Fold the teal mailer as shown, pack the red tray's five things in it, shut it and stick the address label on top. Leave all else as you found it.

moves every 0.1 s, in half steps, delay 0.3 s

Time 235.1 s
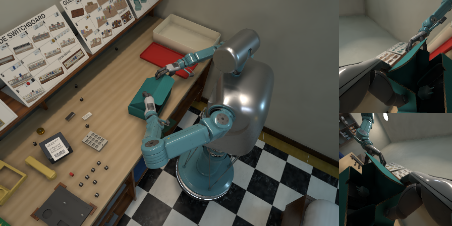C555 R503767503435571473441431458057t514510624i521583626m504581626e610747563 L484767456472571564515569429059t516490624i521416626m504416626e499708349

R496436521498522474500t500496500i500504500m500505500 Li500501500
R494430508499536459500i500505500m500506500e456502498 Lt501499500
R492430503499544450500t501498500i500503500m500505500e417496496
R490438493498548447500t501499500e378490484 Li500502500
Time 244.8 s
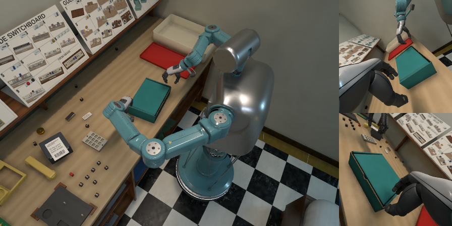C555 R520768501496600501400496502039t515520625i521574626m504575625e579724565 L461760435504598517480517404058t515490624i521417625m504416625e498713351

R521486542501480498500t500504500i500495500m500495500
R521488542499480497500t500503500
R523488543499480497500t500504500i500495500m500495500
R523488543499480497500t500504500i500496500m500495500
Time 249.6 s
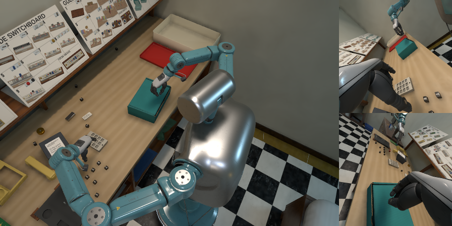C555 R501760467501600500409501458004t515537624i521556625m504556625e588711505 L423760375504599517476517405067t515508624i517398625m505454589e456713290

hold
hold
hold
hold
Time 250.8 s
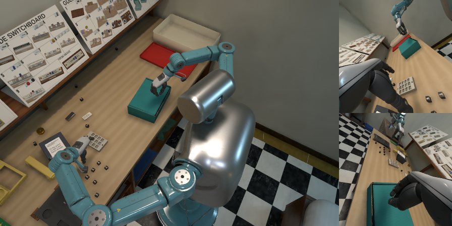C555 R501760467501600499409501458004t515537624i521556625m504556625e588711505 L420760375503597524482524405068t515510624i515398624m506456575e457714287

L472508488524480501500t500496500i500505500
L472508488524480501500t500495500i500505500
L472508488521478502500t500495500i500505500
L471508490521478502500t500492500i500505500
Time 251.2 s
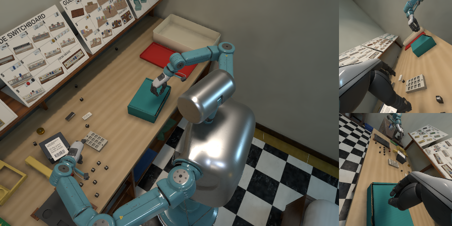C555 R501760467501600499409501458004t515537624i521556625m504556625e588711505 L414762373497592540497540408056t515502624i515406625m506456575e461719282

L473508491524478501500t500495500i500505500e519540489
L471508490524478501500t500493500i500505500e522548491
L474510489521478502500t500496500i500505500e522550496
L473508491521480502500t500494500i500507500e522552500
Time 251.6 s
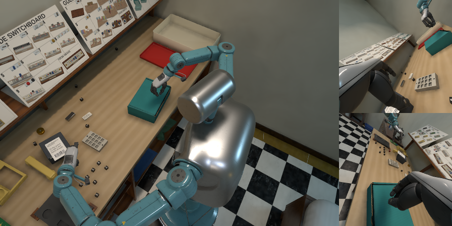C555 R501760467501600499409501458004t515537624i521556625m504556625e588711505 L408763371490585552509553416048t515497624i515411625m506456575e464724278

L473508491523480503500t500490500i500505500e522554505
L472510493524478501500t500489500i500507500e524558510
L473510491522478500500t500490500e526560515
L473508491521478502500t500491500i500507500e528564521
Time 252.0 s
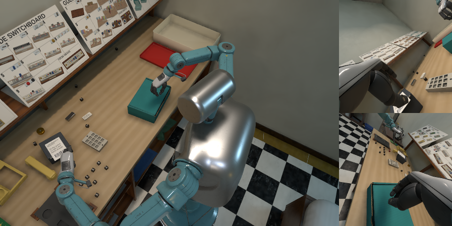C555 R501760467501600500409501458004t515537624i521556625m504556625e588711505 L401764369478573564522568430037t515490624i515419625m506456575e469735277

L473508491523478503500t500496500e528564528
L475510492521480502500t500497500i500505500e527560532
L485506494513486500500t500497500i500505500e518538523
L494504499t500498499i500503499
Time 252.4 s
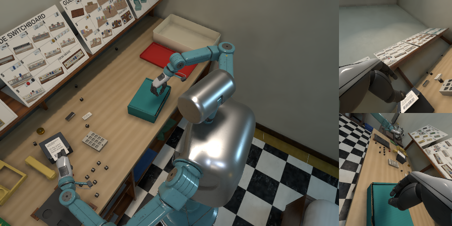C555 R501760467501600500409501458004t515537624i521556625m504556625e588711505 L394765367467561572531579447021t515478624i516426625m506456575e474748280

Lt501487497i501513497m500500498
Lt500498500i500503500m500500499
Lt500491498i501509498m500500498
Lt499505501i499495501m500500501
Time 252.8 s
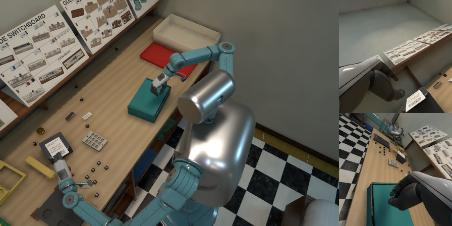C555 R501760467501600500409501458004t515537624i521556625m504556625e588711505 L390766366459554574536584459015t516474624i516432625m506456575e478756285

L502498501i499496501
L504498502
Lt500503501
hold
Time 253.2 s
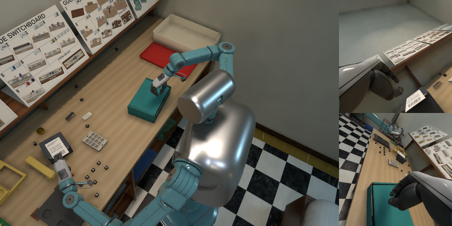C555 R501760467501600500409501458004t515537624i521556625m504556625e588711505 L391767366459554574536584459004t516467623i516440624m506457573e478756285

hold
L495534511
L488568519e505546561
L485576526e506550577
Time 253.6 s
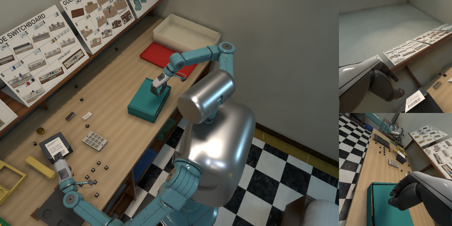C555 R501760467501600500409501458004t515537624i521556625m504556625e588711505 L391766367459554574536584459012t515473624i515434625m506456574e478756285

L484566528e499536576
L478546529
L475530532
L473514531
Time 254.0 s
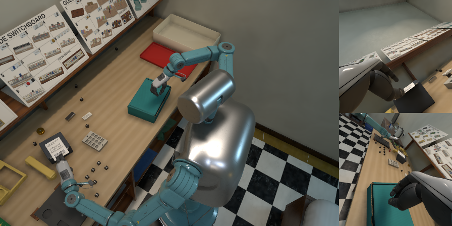C555 R501760467501600500409501458004t515537624i521556625m504556625e588711505 L388779371459553574536584459012t515473624i515434625m506456574e479763295

L476504528
L486498518
hold
hold
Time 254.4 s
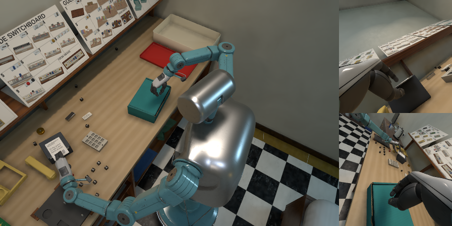C555 R501760467501600500409501458004t515537624i521556625m504556625e588711505 L383785377459553574535584459012t515473624i515434625m506456574e475764308

Lt500496500i500502500
Lt500494500i500505500
Lt500494500
Lt500495500i500505500
Lt500495500i501505500
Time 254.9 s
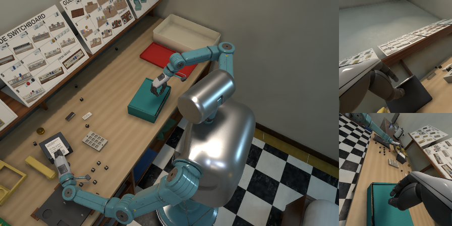C555 R501760467501600500409501458004t515537624i521556625m504556625e588711505 L382784379459554574536584459012t515472625i515435625m506456574e473763311

Lt500495500i501505500
Lt500495500i501505500
Lt500495500i500505500
Lt500495500i500505500
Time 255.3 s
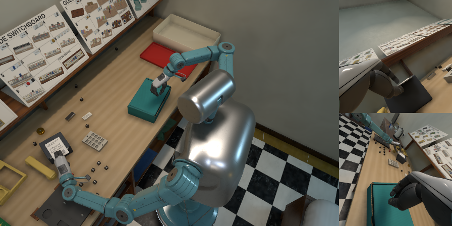C555 R501760467501600500409501458004t515537624i521556625m504556625e588711505 L382784379459554574536584459003t515466625i516440625m506456574e473764311

Lt500498499i500502499
L498502499t500495497i501506497m500500498
Lt501493497i502508496m500500497
Lm500500497
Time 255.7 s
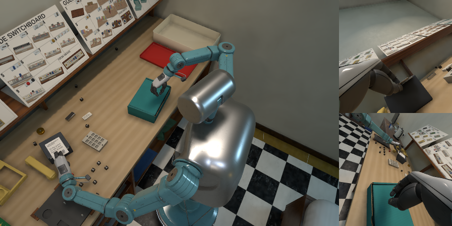C555 R501760467501600500409501458004t515537624i521556625m504556625e588711505 L382784379459553574536584459000t515461625i516445626m506456574e473764311

Li501508497m500500497
Lm500500497
Lt500495499m500500497
Lm500500497
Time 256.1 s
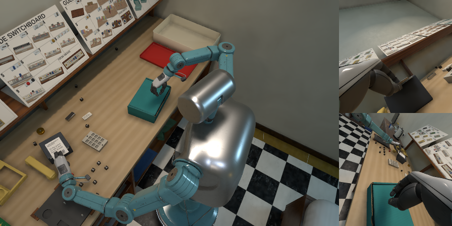C555 R501760467501600500409501458004t515537624i521556625m504556625e588711505 L382784379459553574536584459000t516459624i517445625m507456572e473763311

Lm500500497
L500502500
L500500500m500500497
L501486498
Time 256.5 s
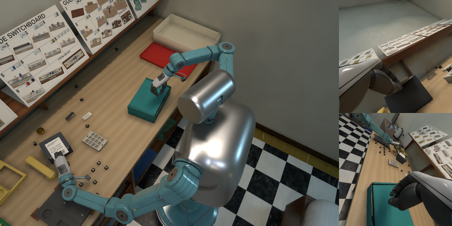C555 R501760467501600500409501458004t515537624i521556625m504556625e588711505 L382784379459553574536584459000t516459624i516445625m507456568e473763311

L502470496
L503460495t500495498i501508498m500499498
L505454494
L505438494
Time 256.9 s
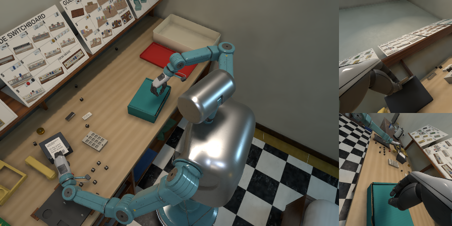C555 R501760467501600500409501458004t515537624i521556625m504556625e588711505 L382783379459554574536584459000t516458624i516446625m507456565e473763310

L505422496e492474449
L510420498500498500500e491468448
L519428507502496501500e495472453
L537448528501490503500e505484460
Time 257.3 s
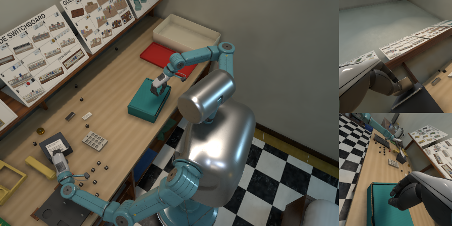C555 R501760467501600500409501458004t515537624i521556625m504556625e588711505 L383773378459554574536584459000t515459624i517448625m507455563e474762303

L558470550501484503500
L572486566504480502500
L578494571504476502500e493486492
L580498572503476504500e490498515
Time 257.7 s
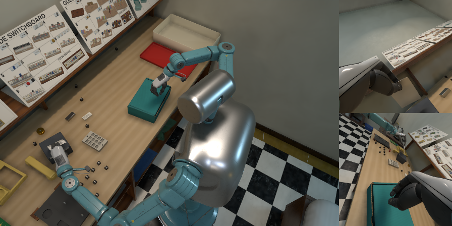C555 R501760467501600500409501458004t515537624i521556625m504556625e588711505 L387758380456554572537584460000t515459624i517448625m507455563e473756292

L580500572501476503500e495520540
L579500574501476503500e504540563
L579500574500474500500
L579500574502474501500
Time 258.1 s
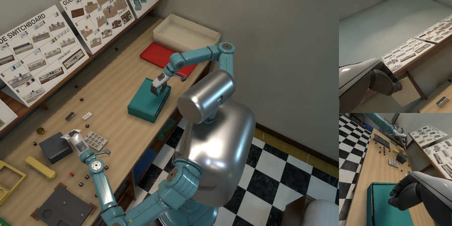C555 R501760467501600500409501458004t515537624i521556625m504556625e588711505 L403756395443552564542585468000t515459624i517448625m507455563e472754291

L579500574501474503500t501493498i501505498
L576500575501474503500
L572500570501476503500
L545500543500486500500
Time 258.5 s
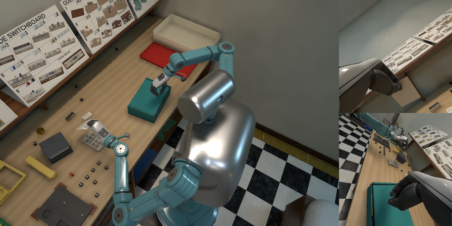C555 R501760467501600500409501458004t515537624i521556625m504556625e588711505 L420756410432550553546586477000t515459624i517448625m507455563e474764307

L516500513
L501500498500500500500
hold
hold
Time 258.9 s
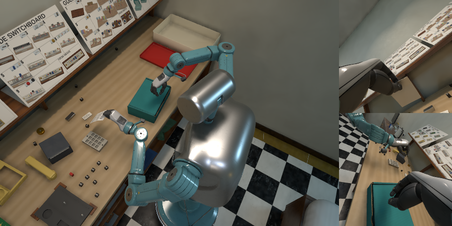C555 R501760468501600500409501458004t515537624i521556625m504556625e588711505 L434756424424549542548587485000t515459624i517448625m507455563e482772328

B500499500
B498494499
B493484497
L503500504 B488473495
